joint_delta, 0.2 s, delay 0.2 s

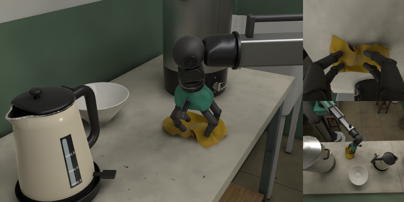R joints 55 160 160 -18 -99 25, 420 -669 31, -34 -5 -94, 14 -99 0, 49, tips 19 -33 146, 18 33 146, -18 33 147, -18 -33 147. Torso joints 732. Camera 1111 -345 479, -74 -51 -44, -55 83 -3

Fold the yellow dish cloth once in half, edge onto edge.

R500500500500500500501t500500500i500500500m500500500r500500500 T491
